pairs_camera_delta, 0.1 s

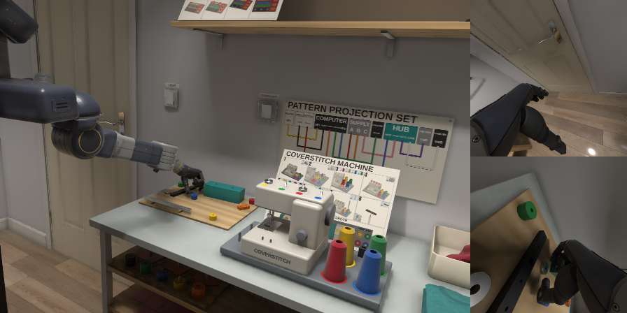R -166 161 1557, 40 91 -9, 58 -18 79, 22, tips 17 21 107, 17 72 108, 7 44 74, -10 40 66, -21 39 60. L -734 -101 1492, -6 97 25, 17 26 -95, 96, tips 15 12 123, 21 -106 124, 4 -106 125, -13 -107 122, -28 -104 102. Base. Camera 579, 6 -97 -25

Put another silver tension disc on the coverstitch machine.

R: position x=+0 y=+3 z=+1 rotation rx=+0.1 ry=-0.2 rz=-0.1 grip=+1 thumb thumb_x=+0 thumb_y=+0 thumb_z=+0 index index_x=+0 index_y=+0 index_z=+0 middle middle_x=+0 middle_y=+0 middle_z=+0 ring ring_x=+0 ring_y=+1 ring_z=+0 little little_x=+0 little_y=+0 little_z=+0 | L: position x=+0 y=+0 z=+0 rotation rx=+0.1 ry=+0.0 rz=+0.1 | base forward=+0 left=+0 turn_left=+0.0
